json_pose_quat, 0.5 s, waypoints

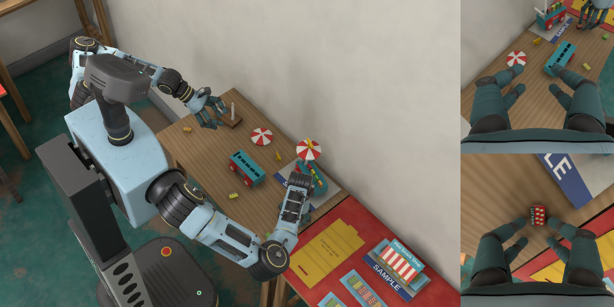R 448 -302 18, 0 0 -100, 72 -70 0, 32, tips 19 -24 131, 19 24 131, -19 24 131, -19 -24 131. L 449 102 170, 44 -62 -64, -81 -58 0, 40, tips 19 28 131, 19 -28 131, -19 -28 131, -19 28 131. Base. Camera -230 -840 1578, 35 46 -81, 78 -63 -2
{"right": {"position": [0.448, -0.302, 0.018], "rotation": [0.000, -0.922, -0.388, 0.002], "gripper": 0.032, "thumb": [0.019, -0.024, 0.131], "index": [0.019, 0.024, 0.131], "middle": [-0.019, 0.024, 0.131], "ring": [-0.019, -0.024, 0.131]}, "left": {"position": [0.449, 0.102, 0.170], "rotation": [0.193, 0.805, -0.416, 0.376], "gripper": 0.040, "thumb": [0.019, 0.028, 0.131], "index": [0.019, -0.028, 0.131], "middle": [-0.019, -0.028, 0.131], "ring": [-0.019, 0.028, 0.131]}, "base": [0.000, 0.000, 0.000]}

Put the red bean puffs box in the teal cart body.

{"right": {"position": [0.448, -0.302, 0.016], "rotation": [-0.001, -0.921, -0.389, 0.001], "gripper": 0.019, "thumb": [0.019, -0.013, 0.131], "index": [0.019, 0.013, 0.131], "middle": [-0.019, 0.013, 0.131], "ring": [-0.019, -0.013, 0.131]}, "left": {"position": [0.461, 0.086, 0.174], "rotation": [0.217, 0.814, -0.404, 0.356], "gripper": 0.034, "thumb": [0.019, 0.023, 0.131], "index": [0.019, -0.023, 0.131], "middle": [-0.019, -0.023, 0.131], "ring": [-0.019, 0.023, 0.131]}}
